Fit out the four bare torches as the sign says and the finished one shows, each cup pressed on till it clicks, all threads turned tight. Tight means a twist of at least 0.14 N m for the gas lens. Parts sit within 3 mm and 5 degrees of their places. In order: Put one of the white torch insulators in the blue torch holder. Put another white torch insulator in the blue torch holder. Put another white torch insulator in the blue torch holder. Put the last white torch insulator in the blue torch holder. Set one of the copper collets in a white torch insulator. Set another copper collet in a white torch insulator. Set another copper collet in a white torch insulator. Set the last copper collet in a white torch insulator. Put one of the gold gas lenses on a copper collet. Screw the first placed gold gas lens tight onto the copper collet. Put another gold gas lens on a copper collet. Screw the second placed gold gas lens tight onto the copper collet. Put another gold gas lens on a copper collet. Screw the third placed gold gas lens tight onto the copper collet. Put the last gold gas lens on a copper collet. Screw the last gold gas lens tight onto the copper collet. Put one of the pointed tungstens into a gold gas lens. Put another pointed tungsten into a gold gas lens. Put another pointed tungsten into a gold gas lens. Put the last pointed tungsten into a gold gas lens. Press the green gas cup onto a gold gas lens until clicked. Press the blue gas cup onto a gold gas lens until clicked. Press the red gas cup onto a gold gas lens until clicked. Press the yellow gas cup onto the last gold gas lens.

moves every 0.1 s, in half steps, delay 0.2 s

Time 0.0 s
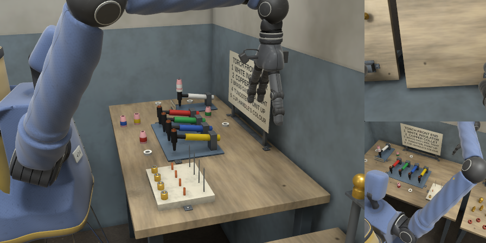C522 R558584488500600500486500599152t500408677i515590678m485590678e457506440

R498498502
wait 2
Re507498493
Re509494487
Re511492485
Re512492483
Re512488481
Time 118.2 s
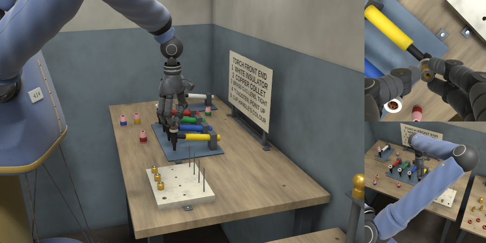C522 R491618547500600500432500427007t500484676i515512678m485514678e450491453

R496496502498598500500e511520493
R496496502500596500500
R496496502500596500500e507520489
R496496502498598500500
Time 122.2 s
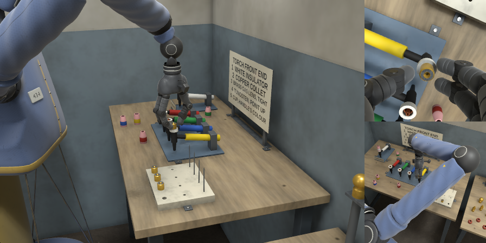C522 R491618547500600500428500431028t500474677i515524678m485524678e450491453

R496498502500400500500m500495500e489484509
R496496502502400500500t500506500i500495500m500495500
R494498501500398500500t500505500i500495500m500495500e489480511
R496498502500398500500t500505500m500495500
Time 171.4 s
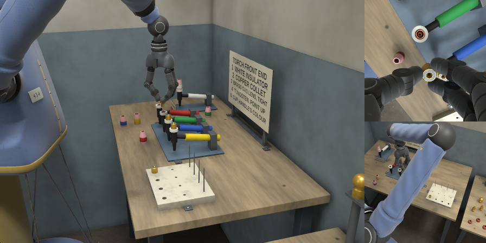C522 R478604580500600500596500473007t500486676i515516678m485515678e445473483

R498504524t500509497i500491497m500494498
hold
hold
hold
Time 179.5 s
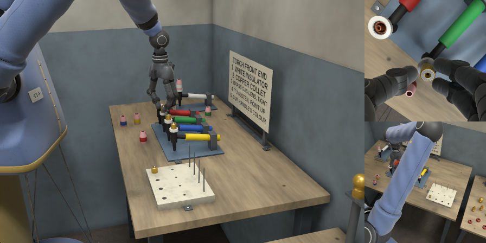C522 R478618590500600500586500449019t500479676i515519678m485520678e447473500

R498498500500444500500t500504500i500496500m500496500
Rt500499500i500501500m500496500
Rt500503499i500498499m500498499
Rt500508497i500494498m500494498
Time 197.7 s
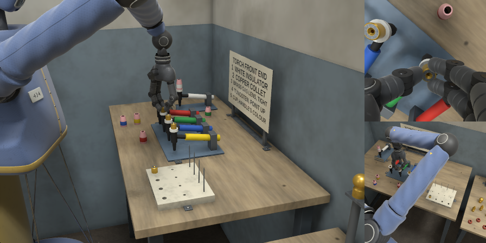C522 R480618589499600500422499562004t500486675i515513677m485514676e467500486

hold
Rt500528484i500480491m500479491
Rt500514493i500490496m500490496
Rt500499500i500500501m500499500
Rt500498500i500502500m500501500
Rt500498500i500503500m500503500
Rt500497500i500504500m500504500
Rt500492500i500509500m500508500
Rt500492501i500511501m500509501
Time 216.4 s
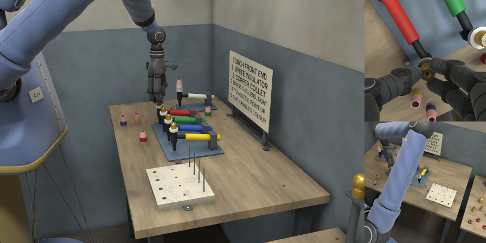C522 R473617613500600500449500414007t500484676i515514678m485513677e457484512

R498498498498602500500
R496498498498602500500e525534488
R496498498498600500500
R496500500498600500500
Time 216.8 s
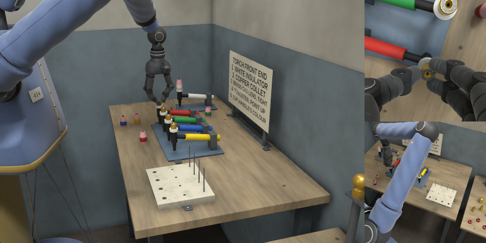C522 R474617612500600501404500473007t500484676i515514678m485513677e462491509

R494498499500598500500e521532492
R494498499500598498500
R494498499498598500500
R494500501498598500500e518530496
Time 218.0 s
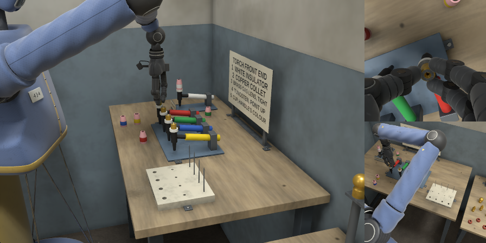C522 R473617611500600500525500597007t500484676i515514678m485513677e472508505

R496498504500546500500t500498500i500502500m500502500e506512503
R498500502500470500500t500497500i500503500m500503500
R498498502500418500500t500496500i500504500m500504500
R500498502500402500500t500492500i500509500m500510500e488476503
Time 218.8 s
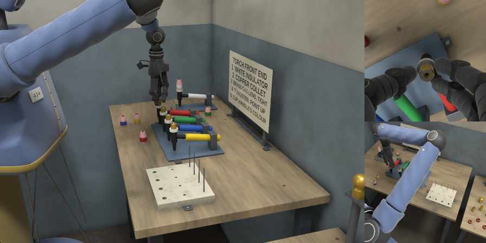C522 R473617611500600500510500600027t500475677i515524678m485524678e471506505

R500496502500402500500m500499500
R500496504500404500500e485472507
R500498504500404500500
R500498502500402500500
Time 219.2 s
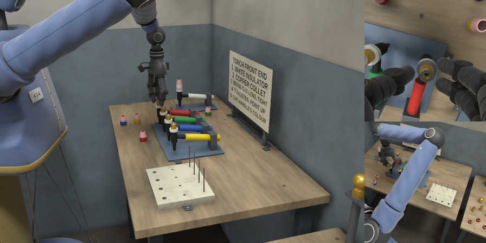C522 R473617611500600500441500581028t500474677i515524678m485525678e468500507

R500498504500402500500e481472506
R500498504500402500500
R498498504500400500500
R498498504500400500500e481472510
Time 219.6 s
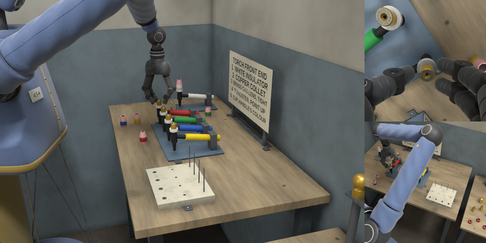C522 R474617612500600500402500521028t500474677i515524678m485525678e464493509

R498498504500398500500
R496498504500398500500e477470512
R496498504502398500500
R496498502500398500500e475470514
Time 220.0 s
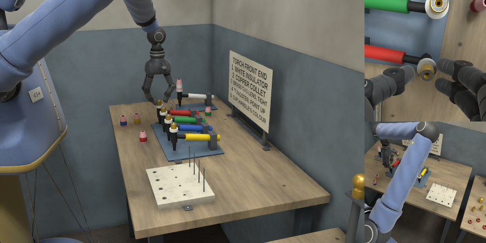C522 R473618612500600500410500457028t500474677i515524678m485525678e460488511

R498498502500398500500
R496498504500398502500e472470518
R496498502500398502500
R496496502500398500500
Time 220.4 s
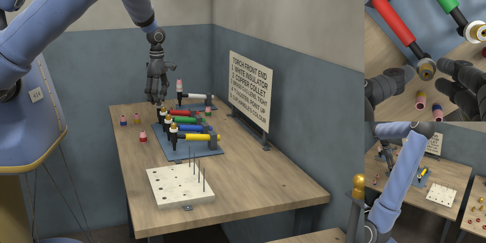C522 R473618612500600500464500407028t500474677i515524678m485525678e454482514

R496498502502398500500t500503500i500497500m500498500e470470518
R496498502502398500500t500506500i500495500m500495500
R496498500500398500500i500495500
R498498500500398500500t500505500i500495500m500495500
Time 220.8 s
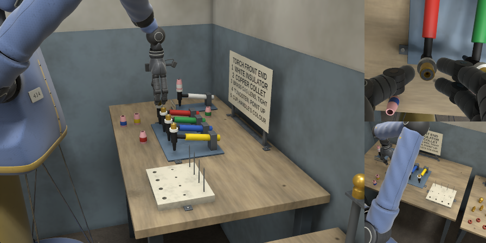C522 R473618612500600500538500407027t500475677i515524678m485525678e448475518

R498498500500398500500t500505500i500495500m500495500e468474521
R498498500500398500500t500505500i500495500m500495500
R498496498500398500500t500501500i500495500m500495500
R498498498500412502500i500495500m500495500e472480522
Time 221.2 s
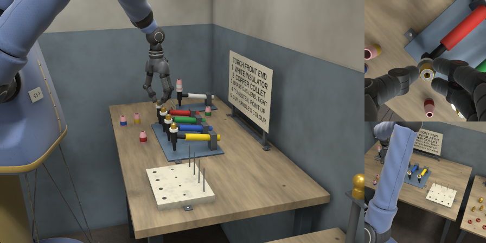C522 R472618612500600500595500468014t500482677i515517678m485518678e438467525

R498498498500448500500t500503499i500499500m500499500
Rt500509497i500495498m500497499
Rt500514495i500491496m500494497
Rt500516493i500487494m500491495
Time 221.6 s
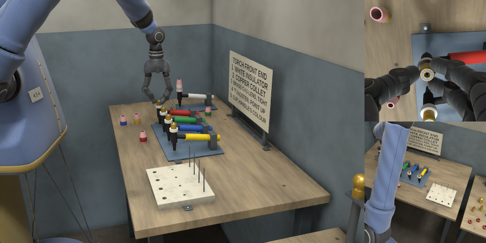C522 R472617612500600500598500519011t500482677i515516679m485515678e434464528

R500498502500514500500m500491496
R500498504500550500500t500515494i500487495m500491497
R500496504500584500500
R500496504500600500500
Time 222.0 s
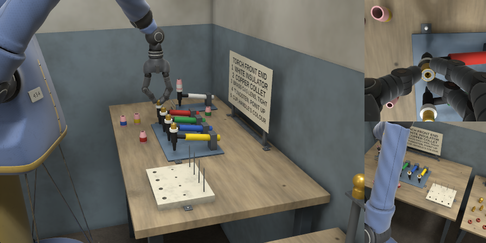C522 R472618612500600500599500515007t500484676i515515678m485514677e434464528

R500498504500604500500e536528477
R500498504500604500500
R500498504498604498500
R500498502498602498500
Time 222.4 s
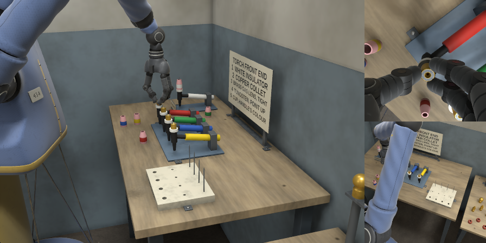C522 R472618612499600500586501449007t500484677i515514678m485513677e442469522

R500498502500602500500e534532481
R500498500500602500500
R500498500500602500500
R500498500498602500500
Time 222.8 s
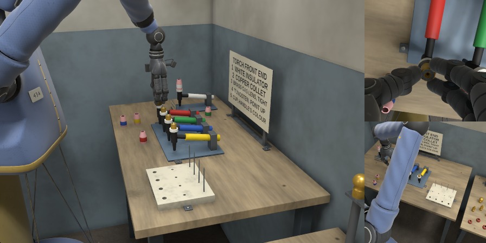C522 R473618613500600500518500402007t500484677i515514678m485513678e451477516

R500498500498602500500e529534486
R498498500498602500500
R498498500498602498500e527532486
R498498500500602498500
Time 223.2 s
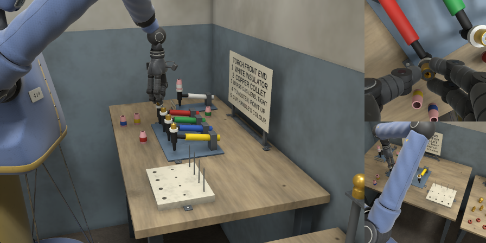C522 R473618613499600500454500411007t500484677i515514678m485513677e456483513

R496498500500602500500e525532486
R496498498500602500500
R496498500498602500500
R496498500498600500500e523534492
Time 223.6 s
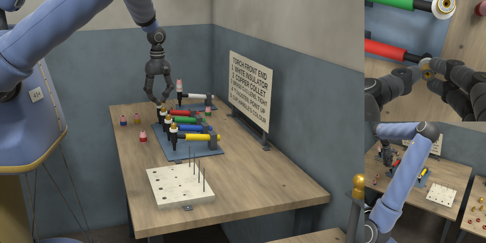C522 R474618612500600501406500467007t500484677i515514678m485513677e461490510

R494498499500598500500
R494498499500598500500e519530492
R494498501500598500500
R494498501498596500500
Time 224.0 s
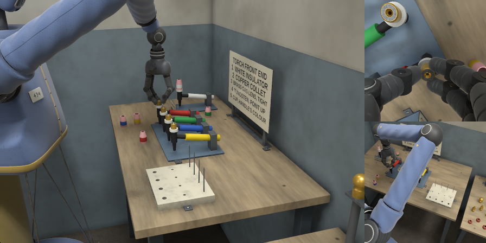C522 R474618611500600501412500548007t500484677i515514678m485513677e467498507

R494498501500596500500e518532496
R494498503500598500500
R494498503500598500500e514528497
R494500503500598500500
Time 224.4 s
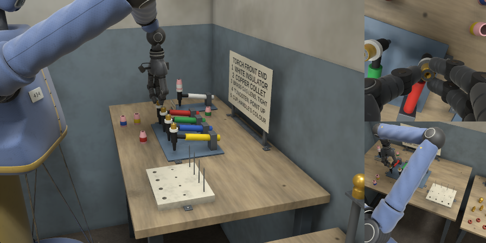C522 R473618611501600500466500594007t500484677i515514678m485513678e470504505

R494498503500598500500
R496498506500598500500t500511496i500492497m500494498e514528499
R496498506500598500500t500503499i500498499m500498499
R496498506500592500500t500499500i500501500m500501500
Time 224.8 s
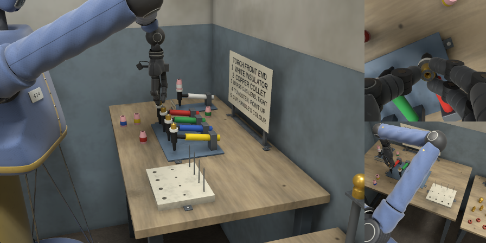C522 R473618611500600500537500593007t500484677i515514678m485513678e473510505

R498500504500532500500t500498500i500502500m500502500e504508502
R498498502500456500500t500497500i500503500m500503500
R498498502500414500500t500496499i500505500m500505500
R500498502500404500500t500491499i500509500m500511500e490478503
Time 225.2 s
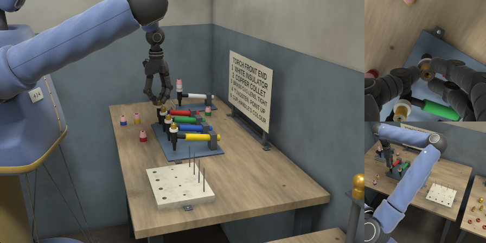C522 R473618611500600500570500571011t500482677i515516678m485515678e474511505

R502498500500404500500t500493500m500511500
R500498502500404500500t500496500i500505500m500506500
R500500502500404500500m500501500e486476505
R500498504500402500500
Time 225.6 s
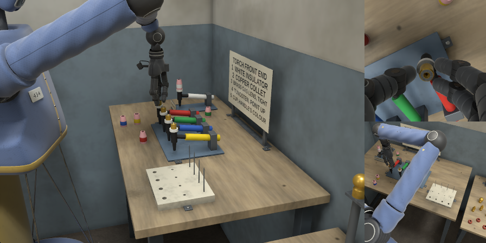C522 R473618611500600500507500600028t500474677i515524678m485525678e472507505

R500496502500400500500
R500498502500400500500e485472507
R502498502500400500500
R500498504500400500500
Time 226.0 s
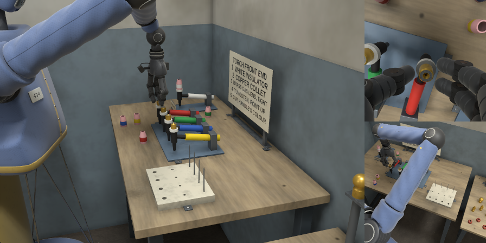C522 R473618611500600500439500579028t500474677i515525678m485525678e468500507

R500498504500400500500e481472508
R498498504500400500500
R498496504500400500500
R498498504500400500500e479472512
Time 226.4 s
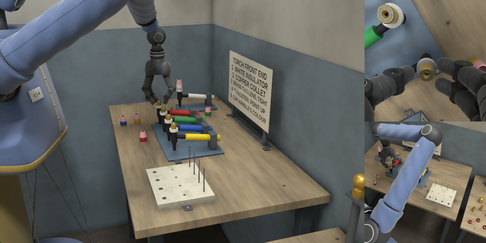C522 R473618612500600500403500526028t500474677i515525678m485525678e465495508

R498498504500400500500
R496498504500400500500
R498498504502400500500e477470512
R498498502500398500500
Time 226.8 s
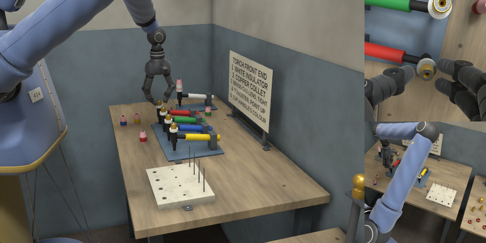C522 R473618612500600500416500446028t500474677i515525678m485525678e459487512

R496496502500398500500
R494498503500400500500t500505500i500495500m500496500
R496498502500400500500e475472516
R498498502500400502500t500505500i500495500m500496500
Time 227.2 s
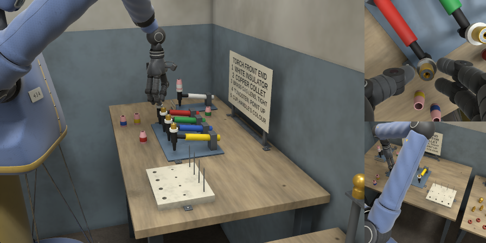C522 R473618612500600500467500406028t500474677i515525678m485525678e454482514

R498498502500400502500t500505500i500494500m500496500e470470518
R496498502502400500500t500505500i500495500m500496500
R496498500502400500500t500505500i500494500m500496500
R498496498500412500500t500505500i500494500m500496500e472476518
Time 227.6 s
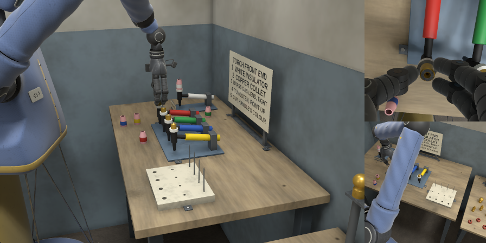C522 R473618613500600500548500412016t500481677i515518678m485520678e446474520

R498498500500450500500t500501499i500499499m500496500
R498498502500484500500m500496500
Rt500504499i500497499m500499500
R498498500t500510497i500492498m500496498
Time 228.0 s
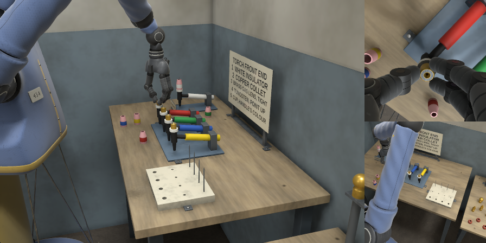C522 R472618612500600500584500446011t500482677i515515679m485516678e442470522

Rt500514495i500490497m500494497
Ri500490497m500493497
R498498502500530500500t500515494i500490496m500491497
R498498502500572500500t500516493i500489495m500490496
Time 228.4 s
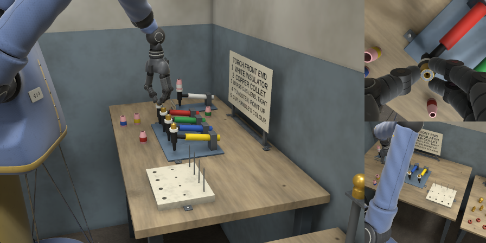C522 R472618612500600500584500446009t500483677i515513678m485515678e442470522

R500498502500596500500i500488495e534530481
R500498500500602500500
R500498500498602500500
R500498500498602500500e531534485
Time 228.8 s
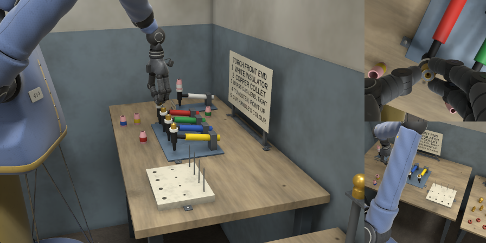C522 R473618613500600500546500411007t500484677i515513678m485515677e449475518

R498498500498602500500
R498498500500602498500
R498498500500602498500e529534484
R498498500498602500500
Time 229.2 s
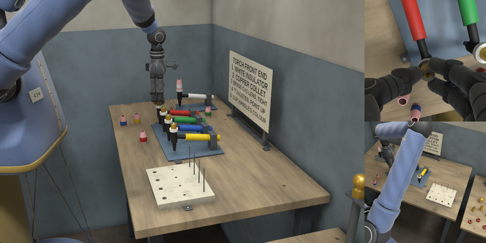C522 R473618613500600500482500402007t500484677i515513678m485514677e453481515

R496498500498602500500
R496498500500602500500e527534486
R496498500500594500500
R496498500500558500500
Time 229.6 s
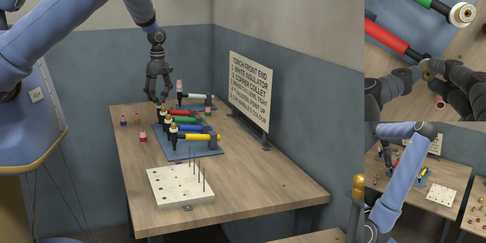C522 R474618612500600500419500441007t500484677i515512678m485514677e459488511

hold
hold
R496498504498502500500
R496498504498524500500t500524489i500483493m500485494
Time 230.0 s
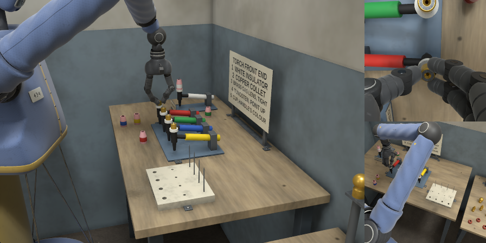C522 R474618612500600501402500482006t500484677i515512678m485514677e463492509

R496498504500546500500t500532482i500476488m500478490
R496498504500558500500i500476488e512520495
R496496504500560500500t500533481i500476488
R496496504500560500500t500532482
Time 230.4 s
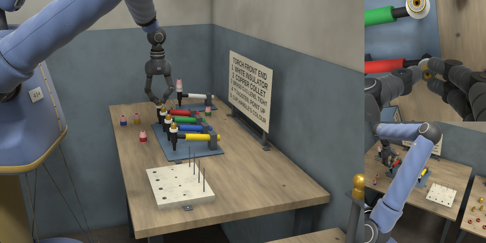C522 R474618612500600500400500505005t500485677i515511677m485513677e464494509

R496496504500560500500
R496496506500560500500e512518497
R496496506500558500500
R498498502500496500500
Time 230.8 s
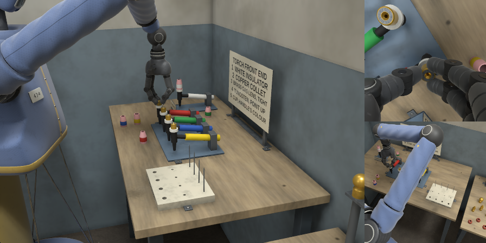C522 R474618611500600500409500543004t500485676i515511677m485513677e466498507

Ri500480490m500476489
R499498506i500484492m500474488
hold
hold
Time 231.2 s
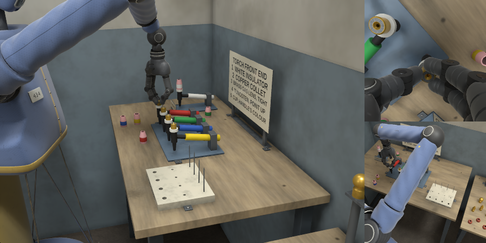C522 R474618611500600500414500551003t500485676i515507676m485515677e467499507

R497498506500510500500
R497498506500520500500
R499498506500516500500
hold
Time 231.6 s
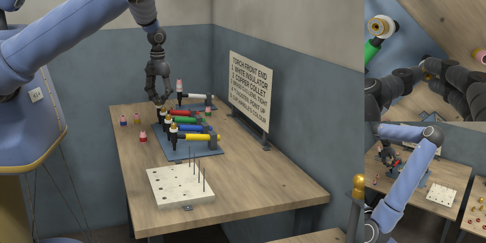C522 R474618611499600500418500558003t500486676i515506676m485515677e468500507

hold
R498498502500500500500
hold
hold
